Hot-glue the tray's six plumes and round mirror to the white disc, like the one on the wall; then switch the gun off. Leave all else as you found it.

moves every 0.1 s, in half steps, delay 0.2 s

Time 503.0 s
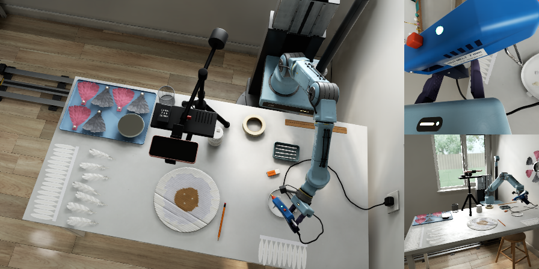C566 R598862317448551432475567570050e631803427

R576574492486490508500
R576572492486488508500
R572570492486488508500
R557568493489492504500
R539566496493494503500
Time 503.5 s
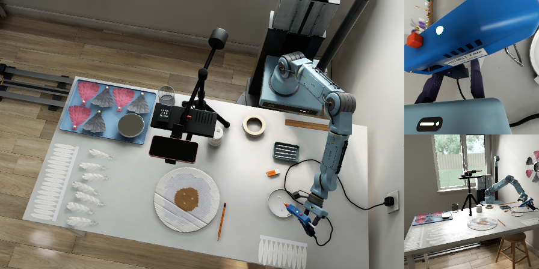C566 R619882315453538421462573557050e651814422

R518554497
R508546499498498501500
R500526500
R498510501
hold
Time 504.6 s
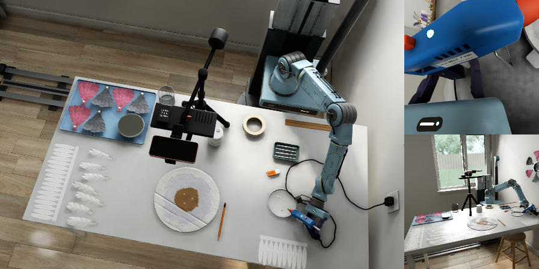C566 R626899314455533417459575552061e656827417

R497496508
R509486524
R523472543
R533462558
R534460562
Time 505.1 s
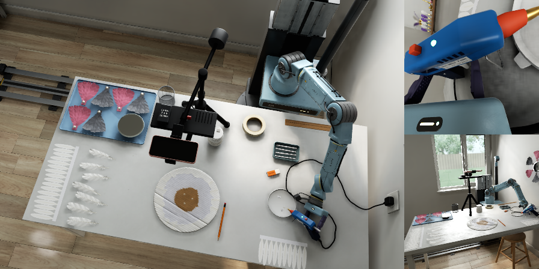C566 R626898318455533417459575552072e657824418

R529466553
R519476538
R509490518
hold
hold
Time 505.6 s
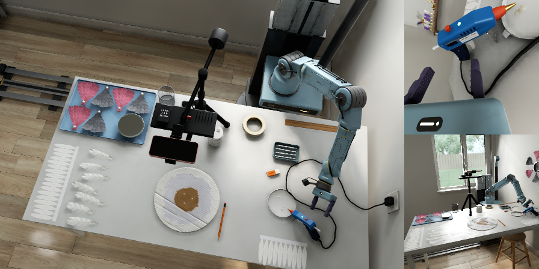C566 R634889332456533417459575552072e662811428

hold
hold
R496498500501500502500
R484494502503500503500
R468492506508502505500
R450488509512502508500
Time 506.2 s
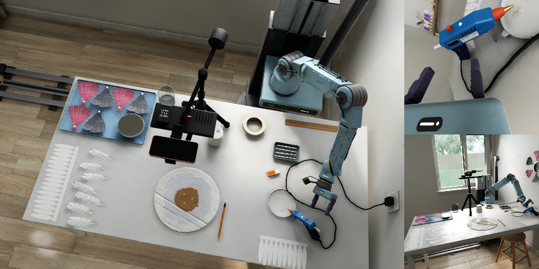C566 R634888332455533417458574553072e662811429

R434482512515502511500
R417478519520502512500
R407476525524500512500
R394474536528500513500e444458517
R383470547530500512500e438454522
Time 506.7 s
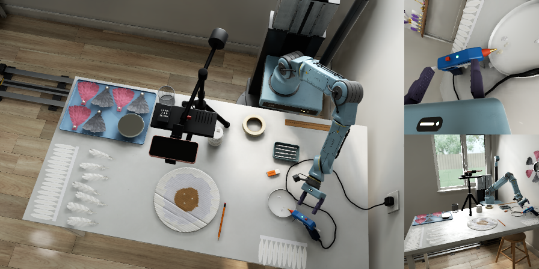C566 R616884336450541423453562563072e656805430

R375468559532500511500e438452528
R375468570536496510500e438452534
R371466584537494507500e437450543
R375466597536492503500e438450550
R380468611535490502500e439450558
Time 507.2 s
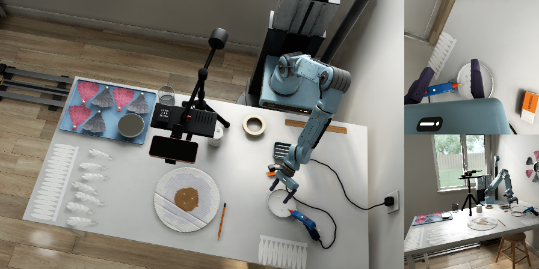C566 R584876352447557437446534577072e640793437

R391470619532486499500
R400468630528484496500
R413468636526482494500e458458574
R431472634521478492500e469464574
R445472635516476492500e471468580
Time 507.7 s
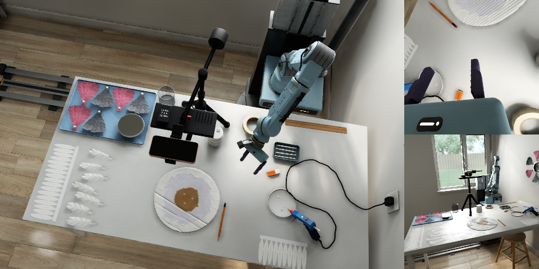C566 R554867384454574450436511576072e622779454

R457470639512474491500e477468584
R473472630505472492500e483472584
R485474622500472494500e489478583
R496474613494472496500e499482580
R505472603491472499500
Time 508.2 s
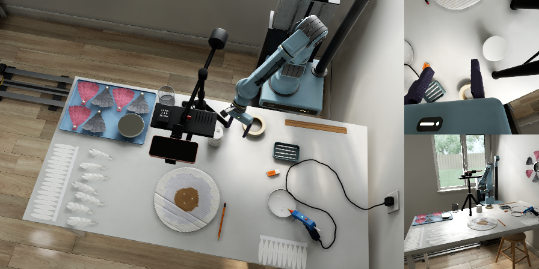C566 R542859421472581449420509559072e615770477

R511472594490474502500
R514474582488478502500
R520474574485478506500
R520476563486480508500
R520480552486482508500
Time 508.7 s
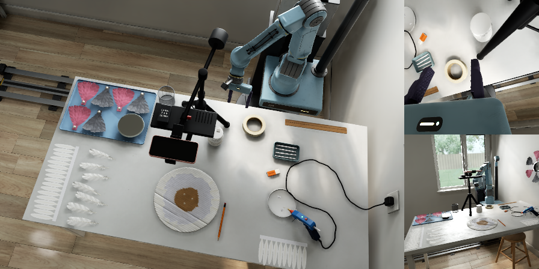C566 R545851447485575436408512537072e616766498

R519484544488486507500
R515484535490490506500
R513488527491492505500
R508492516493494505500
R504496509
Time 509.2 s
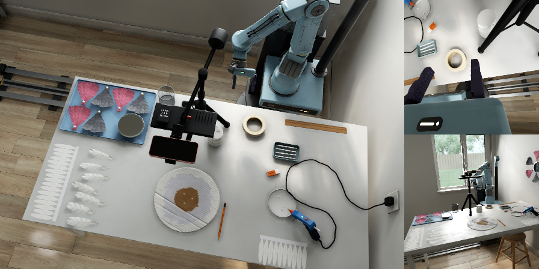C566 R550846460489566425403509522072e621766510

hold
hold
hold
B500497500
B500491500
B500484500
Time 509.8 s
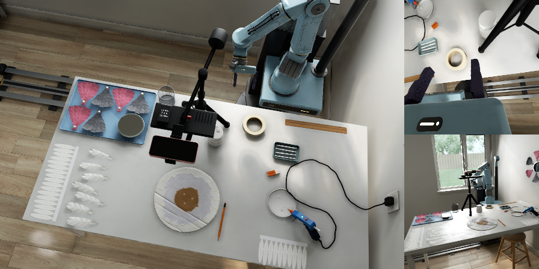C566 R551845462490564424402508520072e622766512

B500479500
B500473500
B500467500
B500462500
B500456500
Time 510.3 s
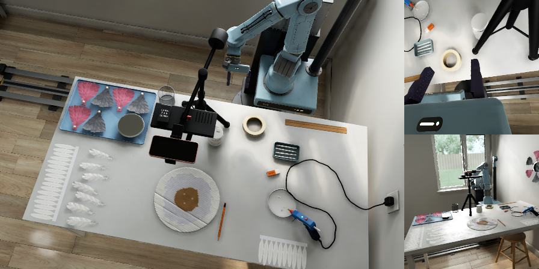C566 R542845463490564424402508520072e613766514

B500452499
B500448499
B500444500
B500440500
B501436500
